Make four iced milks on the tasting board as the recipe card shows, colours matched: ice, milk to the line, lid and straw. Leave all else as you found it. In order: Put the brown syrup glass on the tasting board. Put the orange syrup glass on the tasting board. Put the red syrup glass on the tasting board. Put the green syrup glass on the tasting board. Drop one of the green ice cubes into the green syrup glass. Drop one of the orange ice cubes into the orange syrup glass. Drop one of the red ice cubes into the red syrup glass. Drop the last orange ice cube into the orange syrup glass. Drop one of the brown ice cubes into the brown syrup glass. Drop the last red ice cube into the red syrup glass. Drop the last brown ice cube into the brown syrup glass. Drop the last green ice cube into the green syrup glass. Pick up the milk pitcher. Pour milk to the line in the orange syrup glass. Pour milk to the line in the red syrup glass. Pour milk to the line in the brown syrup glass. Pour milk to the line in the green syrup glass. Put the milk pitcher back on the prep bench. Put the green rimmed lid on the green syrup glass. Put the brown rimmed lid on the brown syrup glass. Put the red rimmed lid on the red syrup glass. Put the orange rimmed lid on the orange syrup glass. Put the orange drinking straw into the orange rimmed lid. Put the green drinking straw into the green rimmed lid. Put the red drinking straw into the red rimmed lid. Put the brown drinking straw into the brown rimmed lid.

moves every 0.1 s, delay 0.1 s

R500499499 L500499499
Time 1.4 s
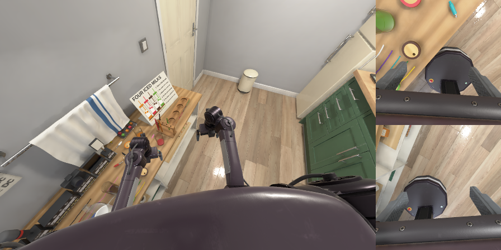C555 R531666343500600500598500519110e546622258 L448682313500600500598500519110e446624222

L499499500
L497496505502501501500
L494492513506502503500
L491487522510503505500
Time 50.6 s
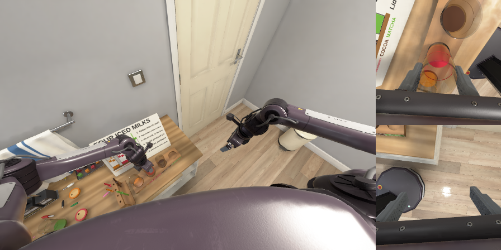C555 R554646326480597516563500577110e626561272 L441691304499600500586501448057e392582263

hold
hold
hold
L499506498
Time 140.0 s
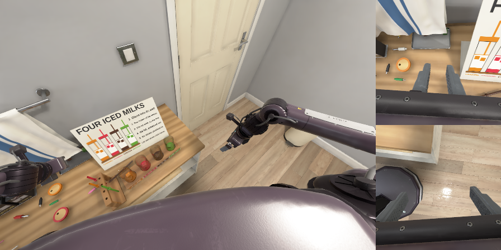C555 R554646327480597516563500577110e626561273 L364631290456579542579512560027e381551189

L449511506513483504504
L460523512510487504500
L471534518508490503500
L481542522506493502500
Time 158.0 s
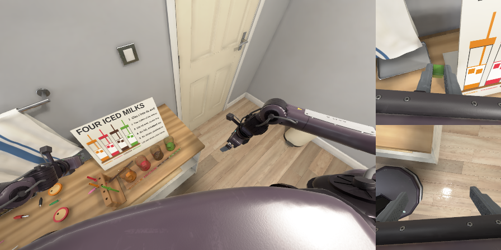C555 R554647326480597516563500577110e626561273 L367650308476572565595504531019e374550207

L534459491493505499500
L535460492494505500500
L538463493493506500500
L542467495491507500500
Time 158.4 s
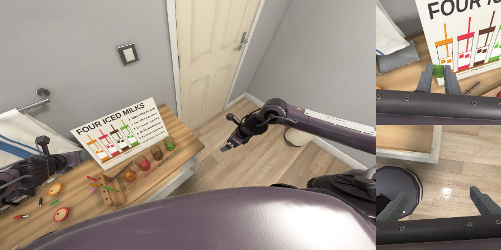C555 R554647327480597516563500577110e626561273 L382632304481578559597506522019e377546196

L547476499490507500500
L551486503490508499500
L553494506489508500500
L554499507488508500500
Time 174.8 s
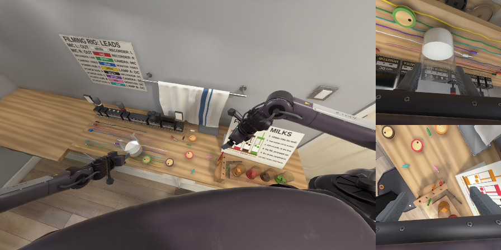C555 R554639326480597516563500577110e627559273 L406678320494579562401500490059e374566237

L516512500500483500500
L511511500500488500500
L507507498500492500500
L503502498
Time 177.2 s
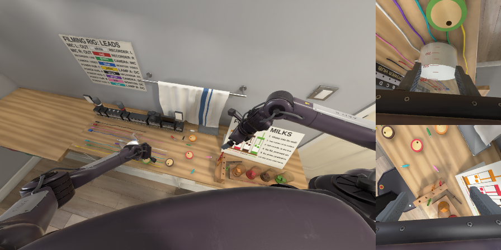C555 R554639326480597516563500577110e626559272 L416701336449579535442500418059e404599260

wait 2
L499499499500500500460
L499499499500500500460
L500499499500500500460
hold
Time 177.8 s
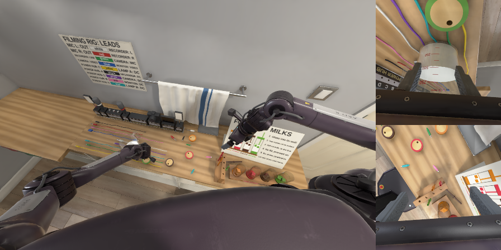C555 R554639326480597516563500577110e626559272 L415702337449579535442500418059e405600261

L500499499500500500460
L499499499500500500463
hold
hold
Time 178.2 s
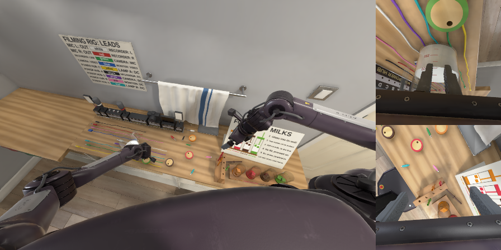C555 R554639326480597516563500577110e626559272 L415702336449579535442499418020e405600261

hold
hold
hold
hold
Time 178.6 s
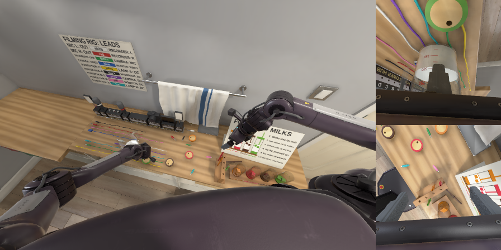C555 R554639326480597516563500577110e626559272 L415702336449579535442499418000e405600261

L504490496
L509480492
L514472489
L516469487
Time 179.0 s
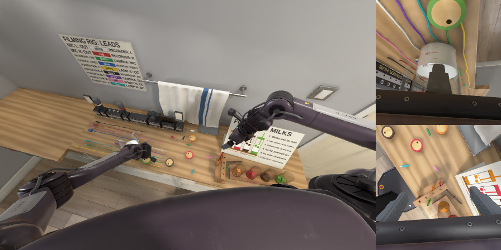C555 R554639326480597516563500577110e626559272 L417697335449579535442500418000e402599259

L513472490
L508480493
L504490496
L501497498
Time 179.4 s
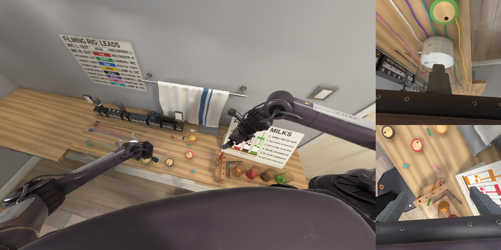C555 R554639326480597516563500577110e626559272 L423686331450579535442500418000e399599255

hold
hold
hold
hold
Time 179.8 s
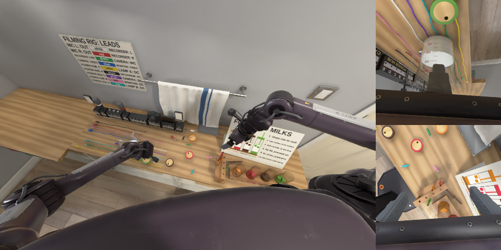C555 R554639326480597516563500577110e626559272 L423685331449579535442499418000e399599254

hold
L500500498
hold
hold
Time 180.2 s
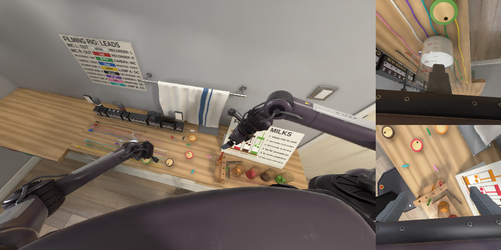C555 R554639326480597516563500577110e626559272 L423685331449579535442499418000e399599254

hold
B500500498
B500501491
B500503480
B500505468
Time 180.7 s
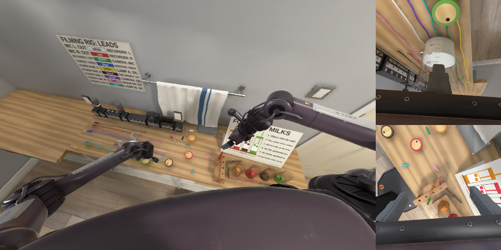C555 R554639326480597516563500577110e626559273 L423685330449579535442499418000e399599253

B500506459
L499499498 B500507450
B501508442
B501509436
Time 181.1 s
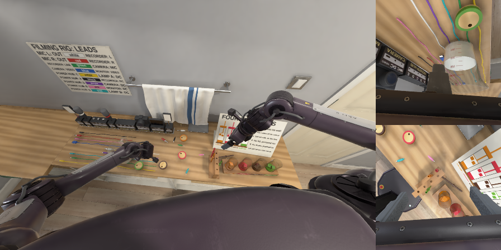C555 R554639326480597516563500577110e626559275 L423685330449579535442500418000e399599252

B501510430
B500510426
B500511423
B501511422
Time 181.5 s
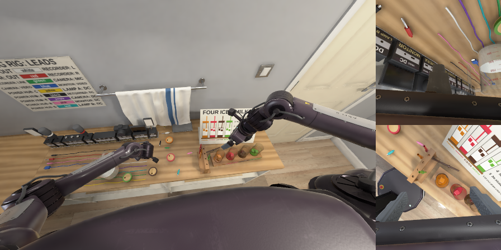C555 R554639326480597516563500577110e625559276 L423685330449579535442499418000e398599251

B501511422
B501510424
B501510428
B501509432
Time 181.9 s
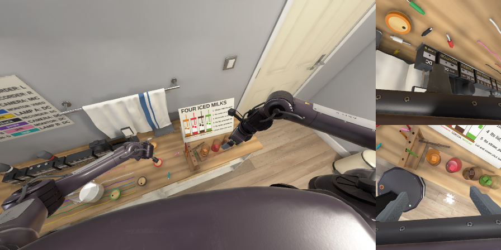C555 R554639326480597516563500577110e625559276 L423685330449579535442499418000e398599251

B500509438
B500508446
B500506455
B500505463
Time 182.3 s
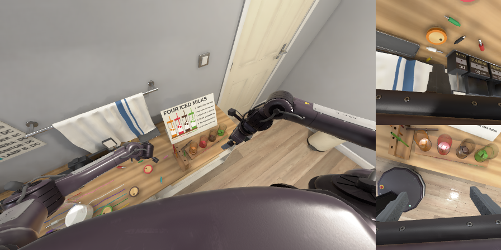C555 R554639326480597516563500577110e626559274 L423685330449579535442499418000e398599252

B500504473
B500502484
hold
hold
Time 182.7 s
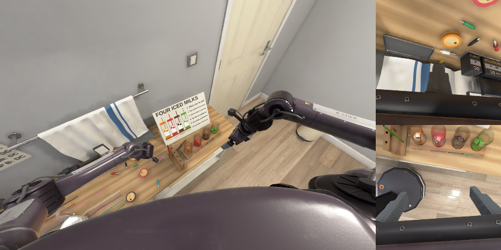C555 R554639326480597516563500577110e626559272 L423685330449579535442499418000e399599254

B500500500
L499500499
L496501498501498499500
L490503496501496497500
L483505494502494496500e494495498
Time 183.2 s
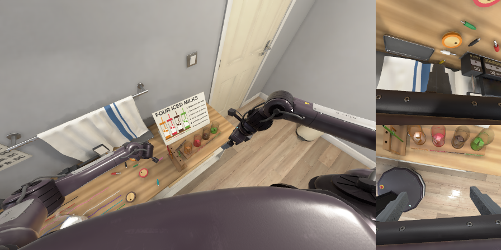C555 R554639326480597516563500577110e626559272 L423686330449579535443500418000e399599254

L477507492503491494500e491492499
L472509490503488492500e490492496
L466511486503485491500e488491493
L461510482503481490500e486489491
